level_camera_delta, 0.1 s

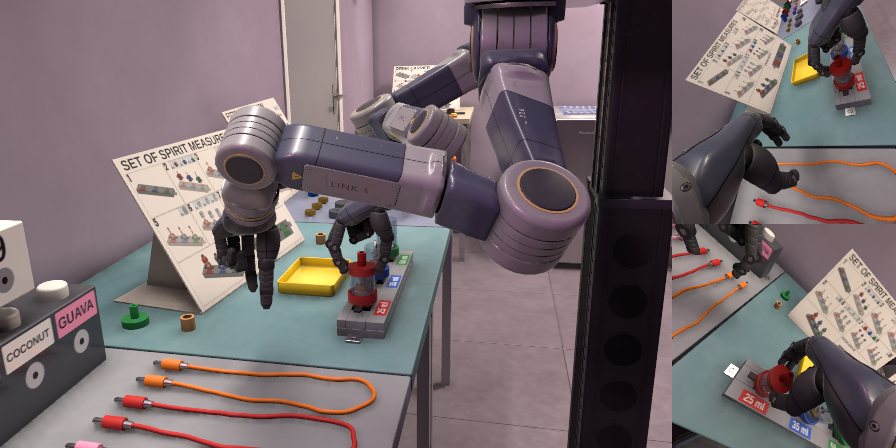R 29 347 941, -1 100 1, -97 -1 22, 41, tips 16 19 124, 24 75 125, 6 76 125, -10 43 56, -22 42 51. L -109 314 773, 0 100 0, 27 0 -96, 46, tips 15 -16 124, 24 -77 125, 6 -77 125, -10 -40 66, -22 -39 60. Base. Camera 447, -1 28 96, 100 4 0

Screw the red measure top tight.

R500501500500482500508t500494500i500505500m500505500r500499502l500499502 L500500500500500500501t500500500i500500500m500500500r500500499l500500500 B500500500
